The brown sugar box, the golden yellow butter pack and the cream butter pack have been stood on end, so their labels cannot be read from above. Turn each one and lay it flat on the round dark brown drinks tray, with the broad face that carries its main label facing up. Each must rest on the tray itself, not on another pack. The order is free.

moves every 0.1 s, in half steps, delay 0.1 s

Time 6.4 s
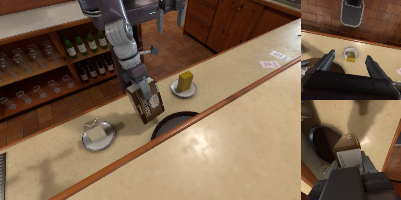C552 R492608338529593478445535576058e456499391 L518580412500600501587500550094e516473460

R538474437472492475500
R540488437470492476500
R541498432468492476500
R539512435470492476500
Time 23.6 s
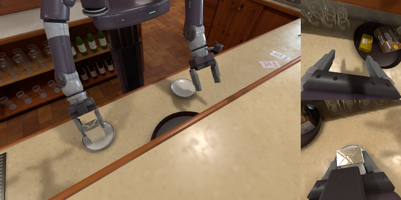C552 R439637317534574442414500449066e424537390 L560615362532572439412499452094e532516433

L524488546513486503500
L514492528509490502500
hold
hold
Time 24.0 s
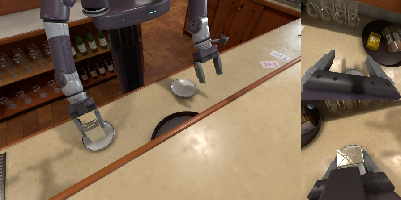C552 R439637317534574442414500449066e424537390 L564614367535576445415500447094e533511434

L501500504
hold
hold
R502486502
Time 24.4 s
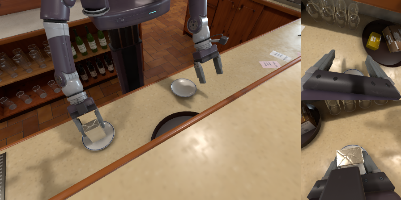C552 R439637317534574442414500449066e424537390 L564614368535576446415500447094e533511434

R503470504500502500500
R507454503504512491500
R511450506510522481500
R515454505512528477500
